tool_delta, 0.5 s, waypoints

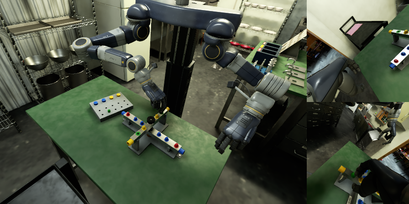R 55 549 615, 5 100 -3, 79 -6 -61, 24, tips 15 27 124, 23 65 124, 6 67 126, -10 40 66, -21 39 60. L 277 469 350, -1 100 0, 75 1 66, 37, tips 15 -21 125, 23 -72 125, 6 -73 125, -10 -40 66, -21 -39 60. Base. Camera 1527, 4 64 77, 100 -6 0

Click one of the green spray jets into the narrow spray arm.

R499493518503500500502t500500500i501503503m500500500r500500499l500500500 L500499500500500500500t500501500i500500500m500500500r500500500l500500500 B500500500
